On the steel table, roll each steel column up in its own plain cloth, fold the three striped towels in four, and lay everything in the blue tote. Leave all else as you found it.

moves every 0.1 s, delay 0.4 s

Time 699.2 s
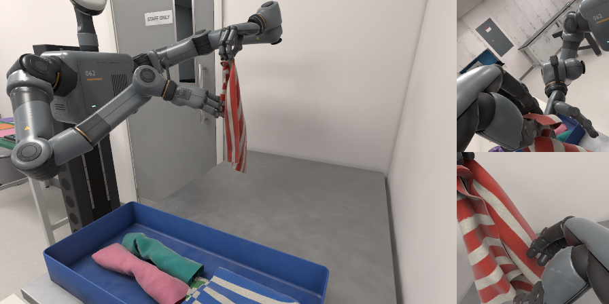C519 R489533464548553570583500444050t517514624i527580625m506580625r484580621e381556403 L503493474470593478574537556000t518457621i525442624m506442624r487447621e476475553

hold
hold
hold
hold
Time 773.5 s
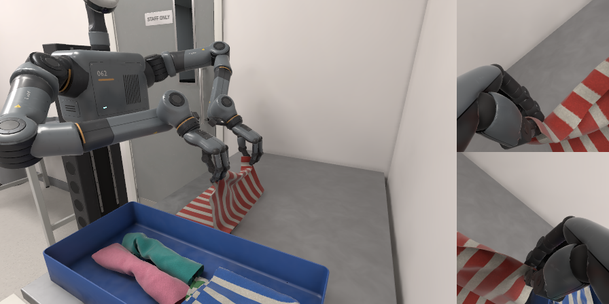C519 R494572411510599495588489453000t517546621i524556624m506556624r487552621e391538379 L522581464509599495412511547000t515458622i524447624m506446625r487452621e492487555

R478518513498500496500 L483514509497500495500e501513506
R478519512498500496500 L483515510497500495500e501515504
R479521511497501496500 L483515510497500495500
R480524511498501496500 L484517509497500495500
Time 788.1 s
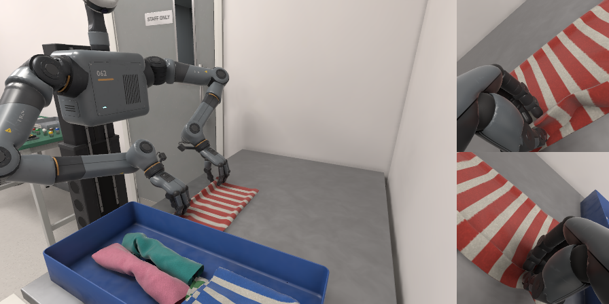C519 R463612430507600497589492456000t518541621i524557624m506558623r487557621e369552385 L491609480504600498409504541011t517468623i525440625m506440625r486440621e490514565

R501502499t501513495i499490497m500496499r500498500 L501500500t500496500i499505500m500505500r500505500
R501502499i499489496 Lt500496500i499506500m500505500r500505500
Rm500495498 Lt500495500i499506499m500506500r500505500
Rt502514494r500498500 Lt500494500r500505500
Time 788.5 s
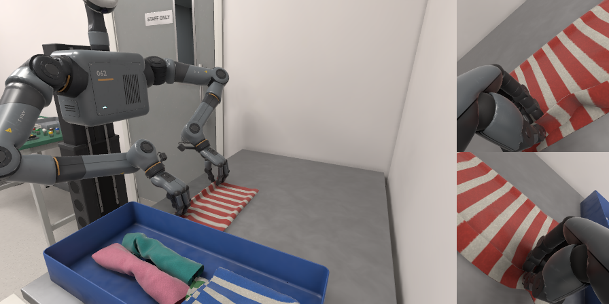C519 R463612430507600497589492456000t518541621i524557624m506557624r487555621e369553385 L491609480504600498409504541002t517464623i524445625m506445625r487445621e490514565

Lt501491497i499506498m500503498
Lt502482494i499512496m500507496
Lt503474490i499516493m500510495
Lt503474490i499516493
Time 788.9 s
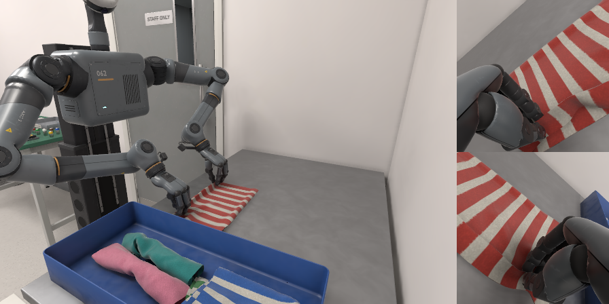C519 R464612430507600497589492456000t517541621i524556624m506557624r487553621e369553385 L491609480504600498409504541000t517464625i524448626m506448626r487451621e490514565

hold
Li499515494m500510495
L500498499t502481493i499510496m500506496r500498500
L501496499t501489497i500503498m500502497r500496500
L501496500t500501499i501492500m500493499r499490500
L500496500t500495499i500496500m500499499r500496500
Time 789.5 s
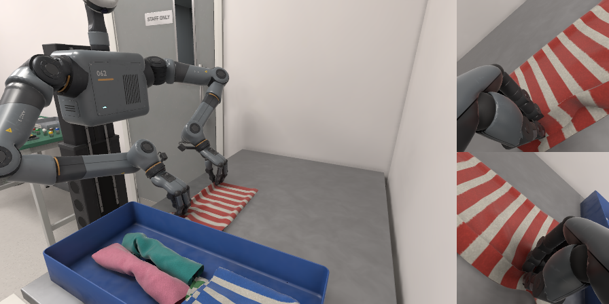C519 R464612430507600497589492456000t517541621i524556624m506557624r487552622e369553385 L491609480504600498409504541000t517463625i524449625m506448626r487452621e490514565

L501495499t500501499i501491498m500495499r499493500
L501496499t500500499i500496499m500499499r500498500
L501498500t500507499i501492499m500494499r499493500
Lt500509500i501493501m500492500r499491500
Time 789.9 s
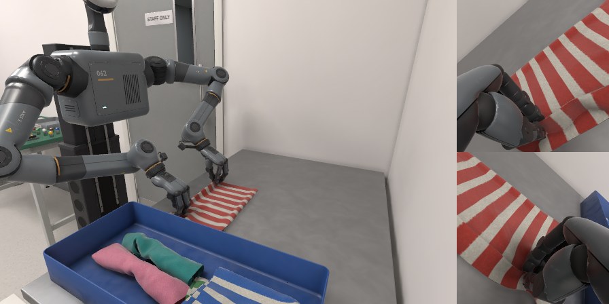C519 R464612430507600497589492456000t517541621i524556624m506557624r487552622e369553385 L491607480504600498409504541001t517463624i524447625m506445625r487446621e490513565

hold
hold
Lr500499500
Lt500502500i500498500m500498500r500498500
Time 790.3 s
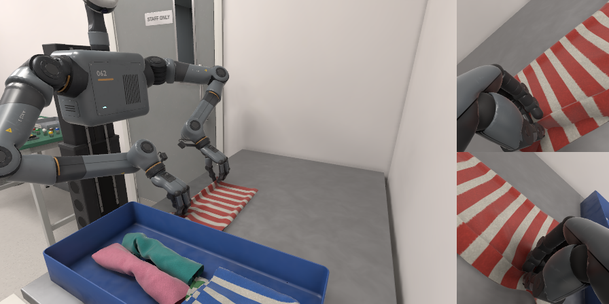C519 R464612430507600497589492456000t517541621i524556624m506557624r487552622e369553385 L491606480504600499409504541006t516464623i525441624m506442624r486442621e490513565

Lt500503500i500497500m500497500r500498500
L501501499r500498500
hold
Lt500503500i500498500m500498500r500497500
Li500497500m500497500
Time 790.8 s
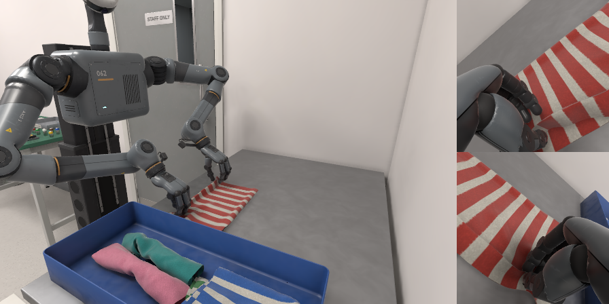C519 R464612430507600497589492456000t517541621i524556624m506557624r487552622e369553385 L491606480504600498409504541020t516472623i525435625m506435624r486434621e490513565

hold
Lr500499500
Lt501503500i500498500m500498500r500498500
Li500498500m500498500r500497500
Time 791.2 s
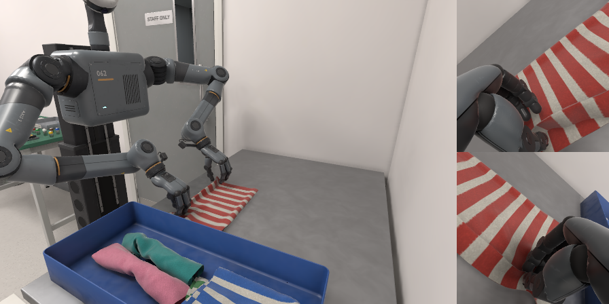C519 R464612430507600497589492456000t517541621i524556624m506557624r487552622e369553385 L492606479504600498409504541026t516474623i525432625m506432624r486432621e490513565

L501501500t500503500i500498500m500498500
hold
hold
hold
L500502499
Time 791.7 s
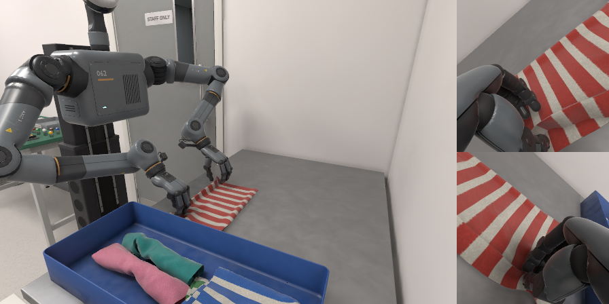C519 R464612430507600497589492456000t517541621i524556624m506557624r487552622e369553385 L492606479504600498409504541033t517478623i526428625m506428624r485428621e490513565

L500505500
L500506500
L499506500
L499506500
L500506500
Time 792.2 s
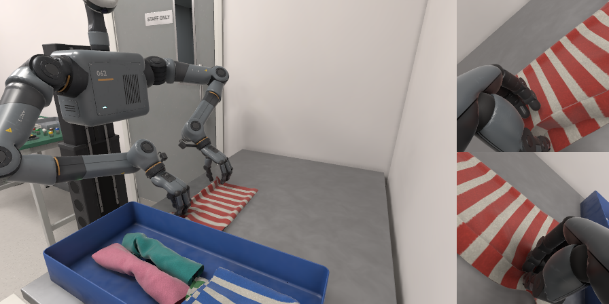C519 R464612430507600497589492456000t517541621i524556624m506557624r487552622e369553385 L492606479504600498409504541036t517479623i526427625m506427624r485427621e490513565

L500504500
hold
hold
Lt500498500i500502500m500502500r500502500
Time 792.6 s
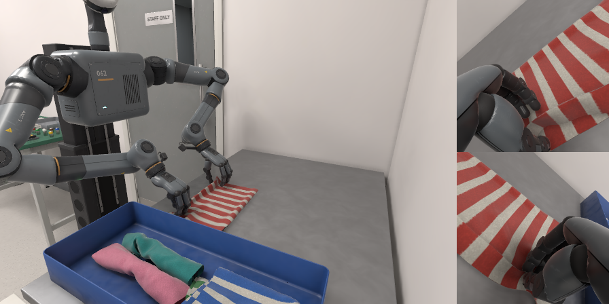C519 R464612430507600497589492456000t517541621i524556624m506557624r487552622e369553385 L492609480504600498409504541036t517479623i526427625m506427624r485427621e490515565

Lt500495500i500503500m500501500
Lt500498500m500502500r500502500
Lt500497500i500502500r500503500
Lt501492499i500505499m500503500r500504500
Lt500497500i500503500m500504500
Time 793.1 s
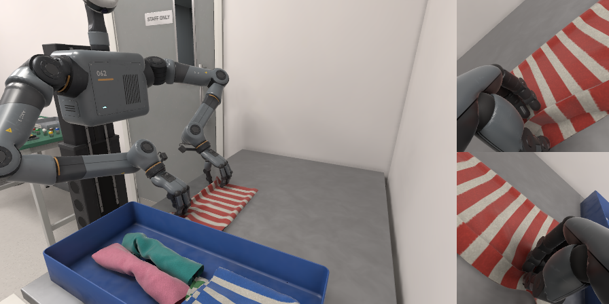C519 R464612430507600497589492456000t517541621i524556624m506557624r487552622e369553385 L491610480504600498409504541033t517478623i526429625m506428624r485428621e490516564

Lt500495499i500504499m500502500
Lt500502500i500500501m500501500
Lt500498500i500502500m500501500r500502500
Lt501492498i500505499m500503499
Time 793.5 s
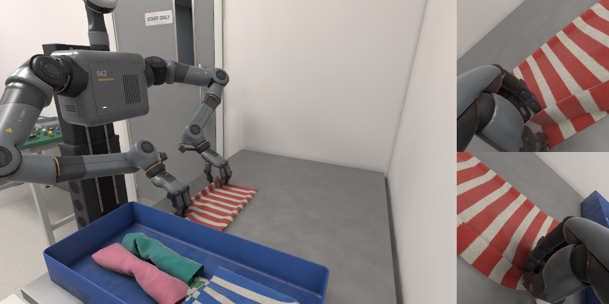C519 R464612430507600497589492456000t517541621i524556624m506557624r487552622e369553385 L491610480504600498409504541023t517472623i525433624m506431624r486432621e490516564

Lt500501501i500501500m500501500
Lt500495499i500504499m500502500r500501500
Lt499503502i500500501r500502500
Lt499500500m500500501r500502500
Lt501494498i500504499m500502499
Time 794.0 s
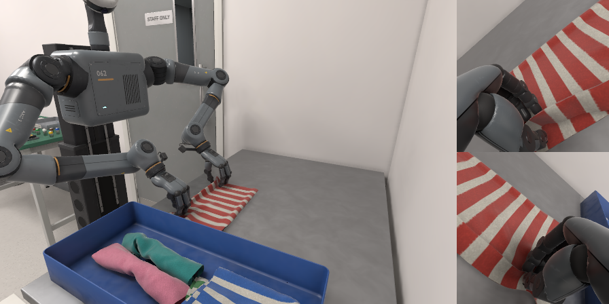C519 R464612430507600497589492456000t517541621i524556624m506557624r487552622e369553385 L491610480504600498409504541019t517470623i525435624m506433624r486434621e490516564

Lt500499500i500501500m500501500r500502500
Li500501500m500503500r500503500
Lm500500501r500505500
Lt501494499i500504499m500502500r500505500
Lt500499500i500501500m500501500r500501500
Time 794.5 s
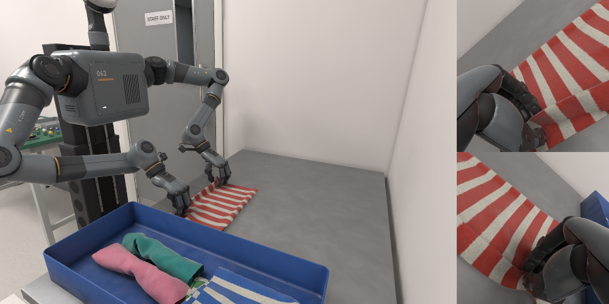C519 R464612430507600497589492456000t517541621i524556624m506557624r487552622e369553385 L491610480504600498409504541012t517466622i525439624m506435624r486436621e490516564

Lt500494498i500503499m500503499r500503500
Lt499501501i500500501m500502500r500499500
Lt500499500i500501500m500501500r500503500
Lt501492498i500504499m500502499
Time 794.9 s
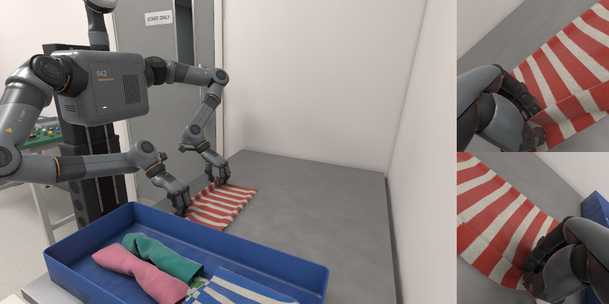C519 R464612430507600497589492456000t517541621i524556624m506557624r487552622e369553385 L491610480504600498409504541010t517465623i525441624m506437625r486441621e490516564

Lt502483494i499510496m500505498r500503500
Lt502483493i499510496m500506498r500502500
hold
Lr500501500
hold
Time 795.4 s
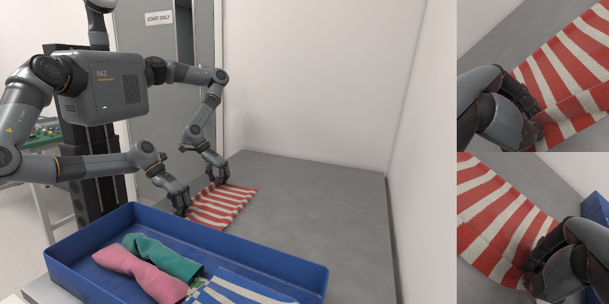C519 R464612430507600497589492456000t517541621i524556624m506557624r487552622e369553385 L491610480504600498409504541002t517460622i524443624m506440624r487444621e490516564

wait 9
R501496499 L501494500e501494499
R501490498 L502489499500501500500
R503485497500499501500 L503486499
R504483497 L503485498500501499500
R505481497500499500500 L504484498
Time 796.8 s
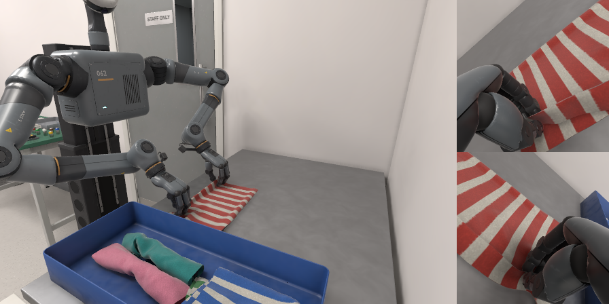C519 R463612430507600497589492456000t517541621i524556624m506557624r487552622e369553385 L491610480504600499409504541000t517458621i524444623m506441624r487445621e490516564

R506481496500499500500e506491494 L506484497
R508480495e508490493 L507482496
R510478494500500501500 L509480495
R513477493 L512479493
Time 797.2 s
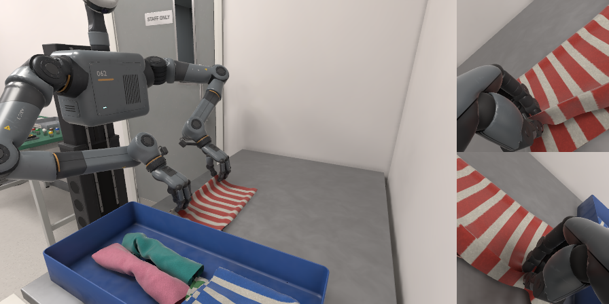C519 R465604429507600497590493457000t517542621i524556624m506555623r487552621e370550383 L493603479505600498410505542000t517458621i524444623m506441624r487445621e490511566

R516476491 L515478492e501485500
R519475490e507494497 L517478490e501484498
R521475489500500501500e516490495 L519478489e501485497
R522477488e519487493 L520479489e501487497
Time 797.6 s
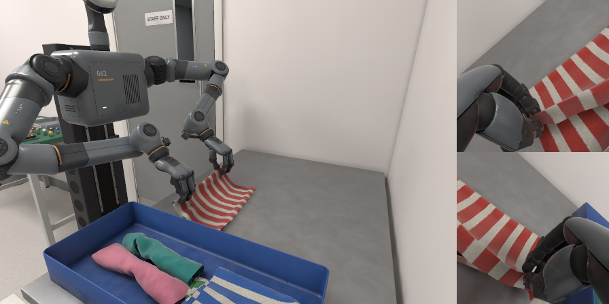C519 R470595426506600497590494457000t517542621i524556624m506555623r487552621e374546381 L497594477505600498410505542000t517458621i524444623m506441624r487445621e490505567

R523478487 L521481489e501488496
R525479487 L523482488e502488495
R527481485501500501500 L524482486e503489492
R531481483 L526483484
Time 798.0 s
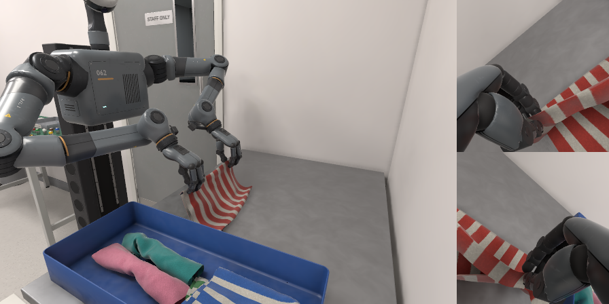C519 R477586422505600497590494457000t517542621i524556624m506555623r487552621e379543380 L504586473505600498410505542000t517458621i524444623m506441624r487445621e490500566

R533483482 L528486484500500501500
R531487483 L528489484
R529491484500500500500 L527492486
R526499486 L523498487
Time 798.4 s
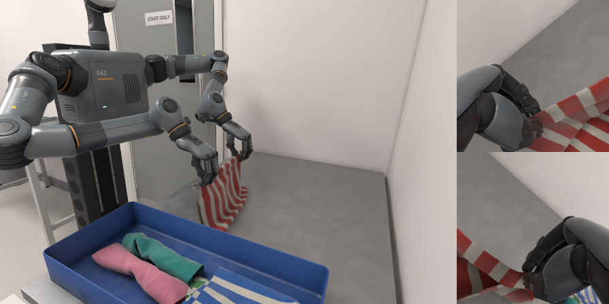C519 R491576415504600498590496457000t517542621i524556624m506555623r487552621e390537379 L516577467504600499410505542000t517458621i524444623m506441624r487445621e491495562

R524506487 L522505487e504501485
R521513488e513501505 L521512488
R520516489 L519514489
R515514491 L514513492
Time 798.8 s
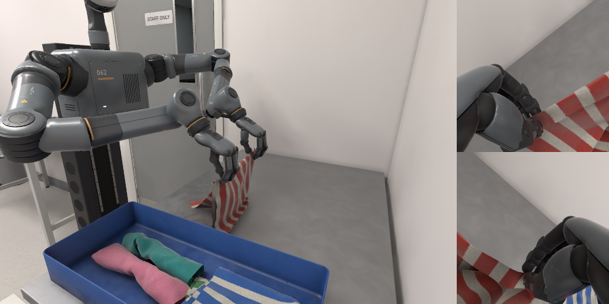C519 R504572408503600499590497457000t516542621i524556624m506555623r487552621e398535381 L528574461503600499410504543000t517458621i524444623m506441624r487445621e493494557

R509511496 L509510496
R501506500499500498500 L501506500499500498500
R493503504499500497500 L493503503
R486501507499500497500 L487501507498500497500
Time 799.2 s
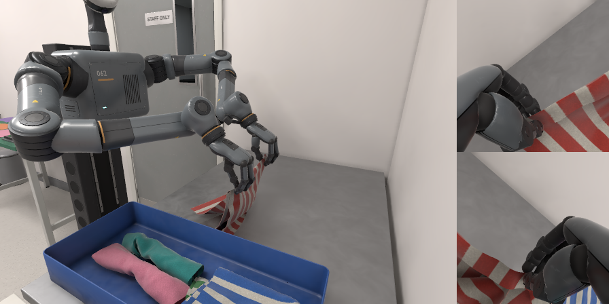C519 R512578404503600499590497457000t516542621i524556624m506555623r487552621e402535383 L535579456503600499410503542000t517458621i524444623m506441624r487445621e495496551

R482501509499500497500 L483501509498500497500
R480501511498500497500 L481502511499500497500
R479501512498500497500 L480501511499500497500
R479503511499500497500 L480503512498500497500
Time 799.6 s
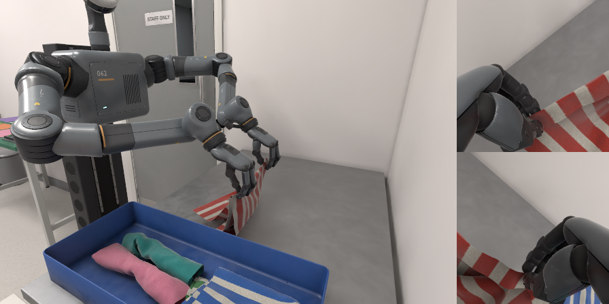C519 R510580405506600497590493457000t516542621i524556624m506555623r487552621e401537383 L534582457506600497410507543000t517458621i524444623m506441624r487445621e495499551

R479505511499500497500e483504496 L480505511498500496500
R478507512498500496500 L479508512498500496500
R478509512498500496500 L479509512498500496500e497504508
R478510512498500496500 L479510512498500496500t502487495e498506508
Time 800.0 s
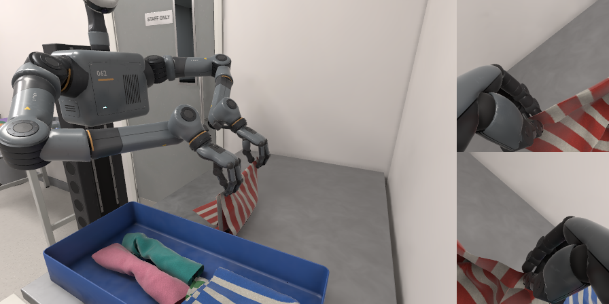C519 R502581409511599495590488458000t516542621i524556624m506555623r487552621e393540381 L526583461511599495410512542000t517458621i524444623m506441624r487445621e493500558

R480510511498500496500 L480510511498500496500
R481512510498500496500 L481511511499500496500i499509497
R482513510498500496500 L482511510498500496500m500505498r500501500
R483513509498500496500 L483512509498500497500t502486495
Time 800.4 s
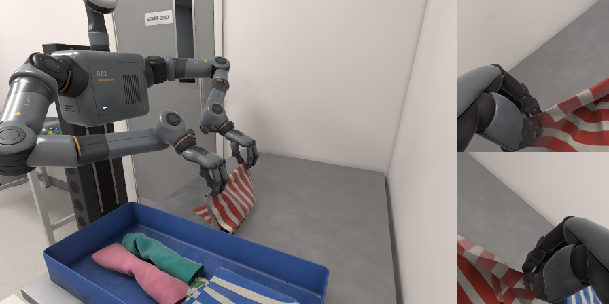C519 R492584414517598492589481458000t516542621i524556624m506555623r487552621e385543380 L517586466518598492411519542000t517458621i524444623m506441624r487445621e492503562

R484513509498500496500 L484514509498500496500
R485515509498500496500 L485514508498500496500
R487515508498500496500e489505503 L487513507498500496500i499510496m500505498r500501500e499510500
R492510504 L492509505t502486494
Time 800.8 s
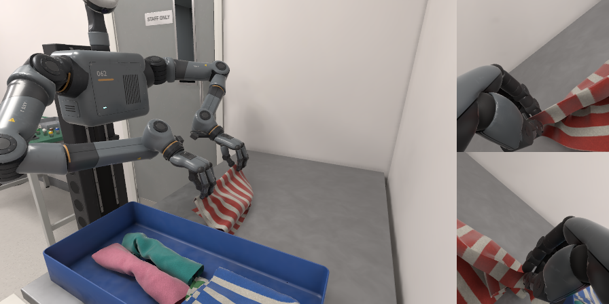C519 R485589418523597489588475459000t516542621i524556624m506555623r487552621e379546381 L510590470523597489412525541000t517458621i524444624m506441624r487446621e491507564

R497504501
L500501500
hold
hold
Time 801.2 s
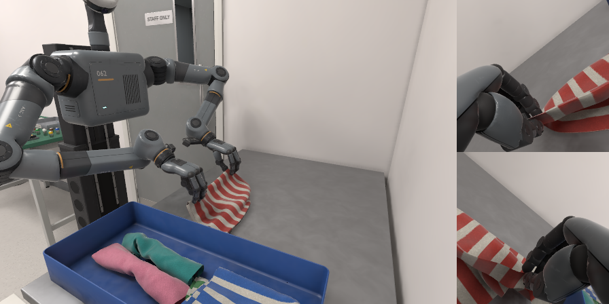C519 R479595421528595486586469460000t516542621i524556624m506555623r487552621e373550383 L504596473528595487414531540000t517458622i524443624m506441624r487447621e490513565

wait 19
Rt502510496i499492497m500498499r500502500
Rt501500500i500499499m500502500r499506500
Rt500492502i500504500m500505501r499508500
Rt500490502i500505500m500505501r499507500
Rt500490502i500505501
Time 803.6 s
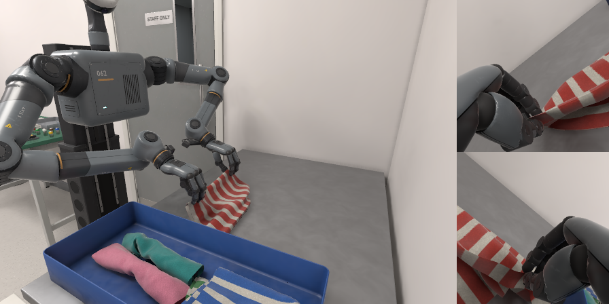C519 R479595421528595487586469460000t516542621i524556624m506555623r487552621e373550383 L504596473528595487414531540000t517458622i524443624m506441624r487447621e490513565

Rt500495501i500504501m500502501r500503500
Rt500496501i500504501m500503501r500504500
R499500500m500503500
Rt500499500
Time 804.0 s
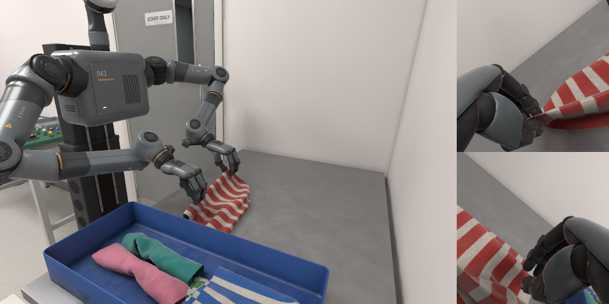C519 R479595421528595486586469460009t517535623i525559624m506560624r486560621e373550383 L504596473528595487414531540000t517458622i524443624m506441624r487447621e490513565

hold
Rt500497500i500503500m500503500r500503500
hold
R499499500
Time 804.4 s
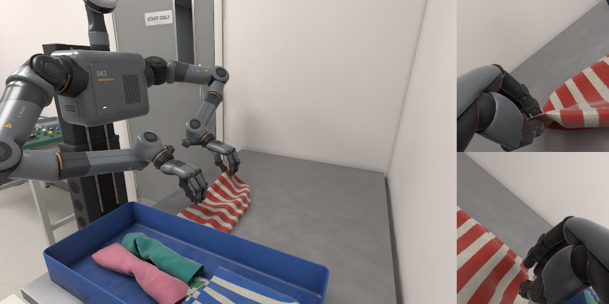C519 R479595421528595486586469460017t516530624i525564625m506563625r486564621e373550383 L504596473528595487414531540000t517458622i524443624m506441624r487447621e490513565

hold
Rt500497500i500503500m500503500r500503500
hold
hold
hold
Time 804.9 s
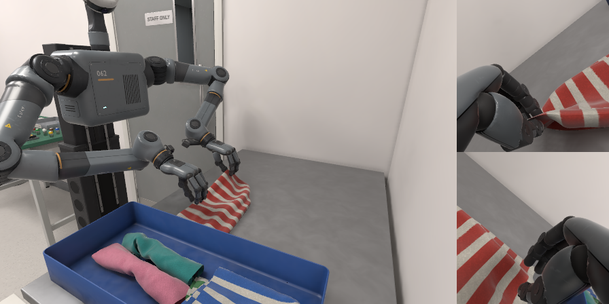C519 R479595421528595487586469460023t516527624i525567625m506566625r486567621e372550383 L504596473528595487414531540000t517458622i524443624m506441624r487447621e490513565

hold
hold
R499500500t500497500i500503500m500503500r500503500
hold
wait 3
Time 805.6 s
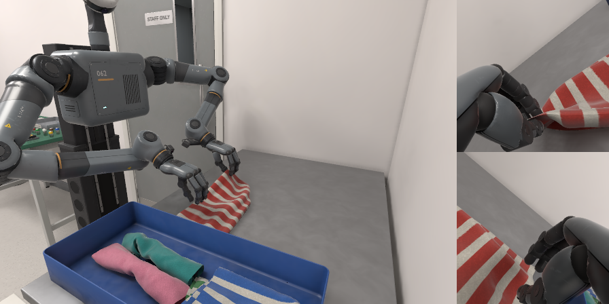C519 R479595421528595486586469460028t516525624i526569625m506569625r485570621e372550383 L504596473528595487414531540000t517458622i524443624m506441624r487447621e490513565

hold
Le496509506
Le491519514
Le487525517
Le485527517
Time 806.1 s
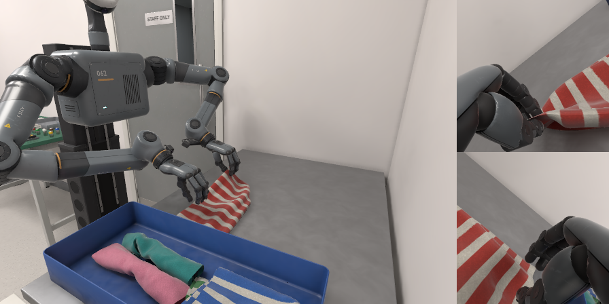C519 R478595421528595487586469460033t516522624i526572625m506572625r485572621e372550383 L504596473528595487414531540000t517458622i524443624m506441624r487447621e490513565

Le484527515
Le484525514
Le482526512
Le480528511
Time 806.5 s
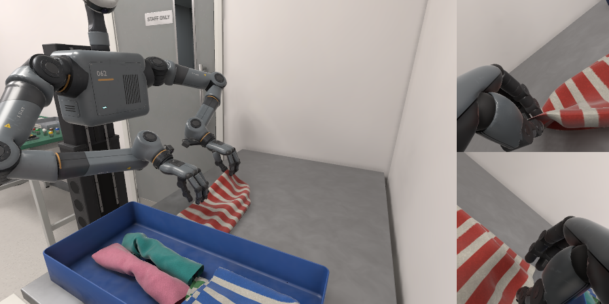C519 R478595421528595487586469460034t516522624i526572625m506572625r485572621e372550383 L504596473528595487414531541000t517458622i524443624m506441624r487447621e487520570

Le478529510
Le476529509
Le474530507
Le472530505
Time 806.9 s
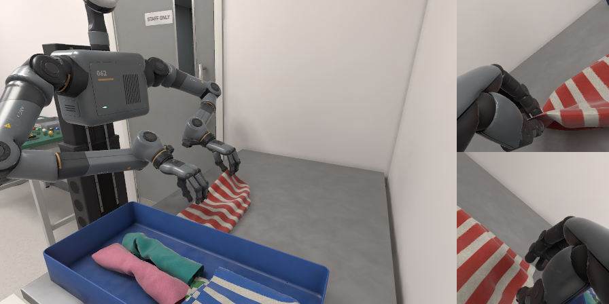C519 R478595421528595487586469460034t516522624i526572625m506572625r485572621e372550383 L504596473528595487414531541000t517458622i524443624m506441624r487447621e479531576

Le470531503
Le467531500
Le465530497
L500500500e463529494
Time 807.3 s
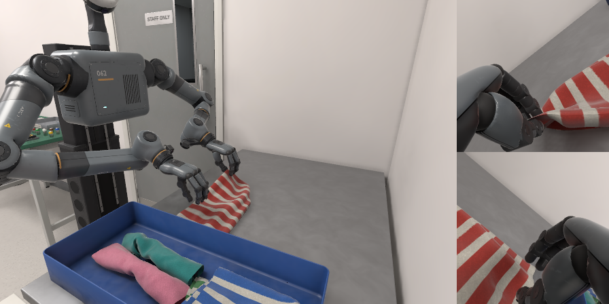C519 R478595421528595487586469460034t516522624i526572625m506572625r485572621e372550383 L504596473528595487414531541000t517458622i524443624m506441624r487447621e466547580

Le462529491
Le460527488
R500499500 Le459525484
Le458523481
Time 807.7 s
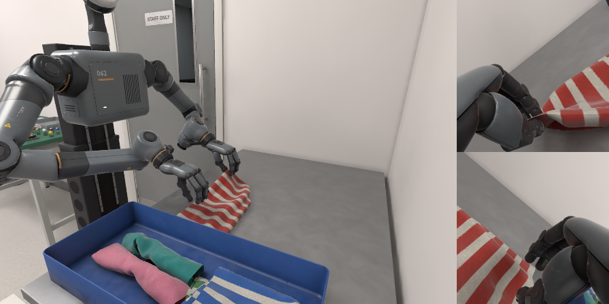C519 R478595421528595486586469460034t516522624i526572625m506572625r485572621e372550383 L504596473528595487414531541000t517458622i524443624m506441624r487447621e455557579

Lm500506498e457520477
L500500500e457517474
Le458514471
Li499511496e459511469
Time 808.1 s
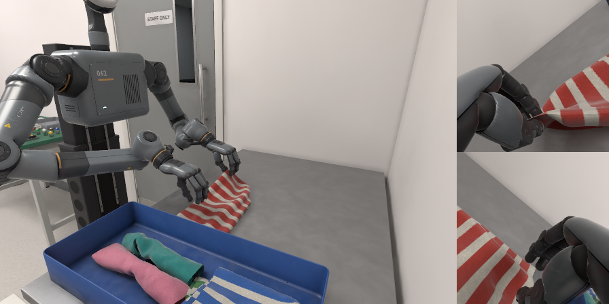C519 R478595421528595487586469460034t516522624i526572625m506572625r485572621e372550383 L504596473528595487414531541000t517458622i524443624m506441624r487447621e439568574

R499498500502500500500 L500498501500501500500e468506473
R499494499505500500500 L500493501500504499500e487501490
R498489498507500500500 L501486500500506499500t502485494
R498482497507500500500 L501479500499507499500
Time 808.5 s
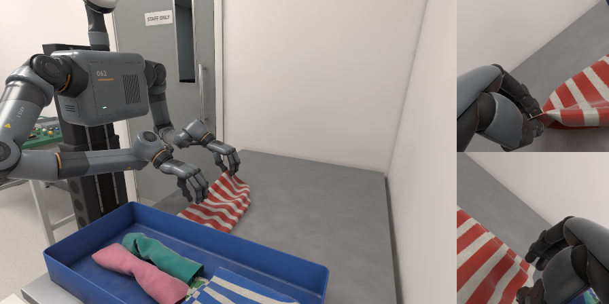C519 R478595421528595486586469460034t516522624i526572625m506572625r485572621e372550383 L504596473528595487414531541000t517458622i524443624m506441624r487447621e420576563

R497477496507500500500 L502471500499508499500
R497473496508500500500 L502465500499508499500
R496473496508500500500 L501463500499507499500
R497475497507500500500 L501463500500507499500
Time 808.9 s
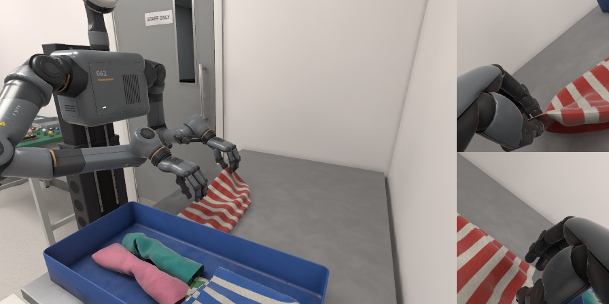C519 R478592421528596494586472457034t516522624i526572625m506572625r485572621e371548382 L504592473528595485417532546000t517458622i524444624m506441624r487447621e414577557

R498477499507500500500e496485492 L502465500500508499500
R499479500508500499500 L502466501499510499500
R499481499509500498500 L502466501498511499500
R499483500509500498500 L501465501499511500500
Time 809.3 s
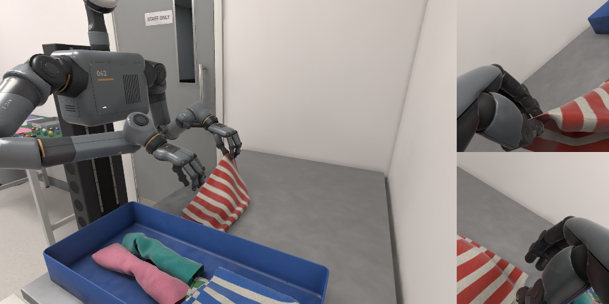C519 R476579420528596506586478454034t516522624i526572625m506572625r485572621e366541377 L505575473528594480424534556000t517458622i524444624m506441624r487447621e424576560

R499483501509500498500 L501464500499511500500
R499485501509500498500 L501464500499512499500e525496492
R500486502509500498500 L502464501499511499500e510507460
R500485502509500498500 L501464501498511499500e505510441
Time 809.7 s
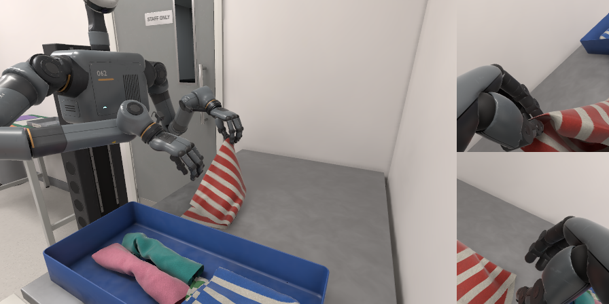C519 R476571420530594517586481452034t516522624i526572625m506572625r485572621e364537375 L505562473526593475433536565000t517458622i524444624m506441624r487447621e432575562

R500485501509500497500 L500464499498512500500e516501454
R500486502509499497500 L501465500499512499500e529492475
R501487504509499498500 L502466501499511499500e534487489
R502489504509500498500 L502469502499511499500e534484495
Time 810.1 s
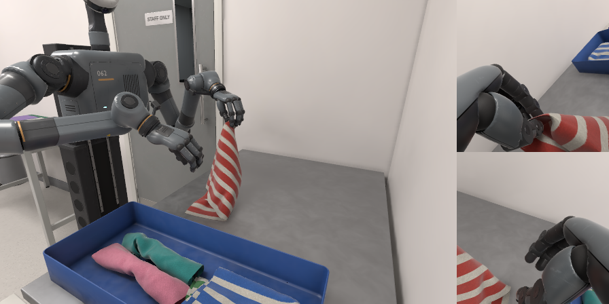C519 R476565421533590529585486449034t516522624i526572625m506572625r485572621e361534374 L506546473522593469445538575000t517458622i524444624m506441624r487447621e441575555

R502489503509500497500 L502470501499511499500e531483494
R501490502509499497500 L501472500499511500500
R501491503509499497500 L501472499500511500500
R503491504508499497500e498498500 L501473500500512500500e528479498
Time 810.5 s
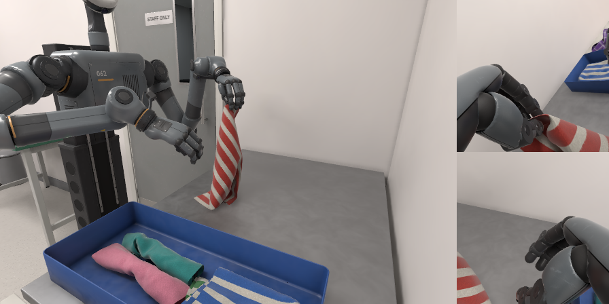C519 R476558422535584542585490448034t516522624i526572625m506572625r485572621e359531373 L506531473518592464460540583000t517458622i524444624m506441624r487447621e451573542

R504492505508499497500 L501474500500512500500e528477507
R504492506508499497500 L502475501500511500500e526476510
R503492507508499497500 L501476501500511501500e524476510
R503493507508499497500 L501477500499512501500e522476510
